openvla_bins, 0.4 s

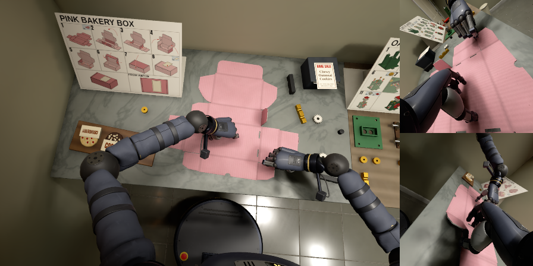R 264 121 917, -28 19 94, -94 -27 -22, 10, tips 17 30 105, 18 66 108, 6 44 74, -10 40 66, -22 39 60. L 94 19 961, 0 25 97, -100 8 -2, 53, tips 12 3 124, 14 -87 125, 6 -44 73, -10 -40 65, -22 -40 58. Base. Camera 947, 1 -26 -97

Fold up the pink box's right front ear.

144 136 151 126 134 126 21 128 124 129 128 128 128 128 128 128 128 128 128 128 128 128 128 128 128 128 128 128 135 128 128 128 128 128 128 128 128 128 128 128 128 128 128 128 128 128 128
